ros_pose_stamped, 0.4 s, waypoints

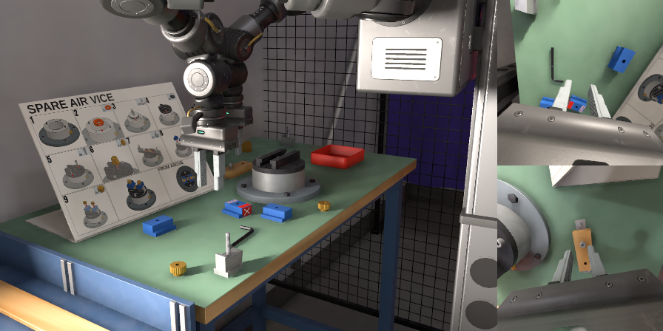R 554 -91 74, -1 0 -100, 100 -2 -1, 29. L 396 270 107, 1 0 -100, 99 -10 1, 32. Base. Camera -156 1120 427, 46 -84 -27, -88 -47 -2
right_pose: {position: {x: 0.5545, y: -0.0911, z: 0.0740}, orientation: {x: -0.713, y: -0.701, z: 0.004, w: 0.003}}
right_gripper: {position: 0.0285}
left_pose: {position: {x: 0.3957, y: 0.2697, z: 0.1074}, orientation: {x: 0.742, y: 0.670, z: 0.003, w: 0.001}}
left_gripper: {position: 0.0325}
base: {forward: 0.0000, left: 0.0000, turn_left: 0.000}

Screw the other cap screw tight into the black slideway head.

right_pose: {position: {x: 0.5568, y: -0.0929, z: 0.0614}, orientation: {x: -0.650, y: -0.760, z: -0.002, w: 0.003}}
left_pose: {position: {x: 0.3956, y: 0.2697, z: 0.1071}, orientation: {x: 0.742, y: 0.670, z: 0.003, w: 0.001}}
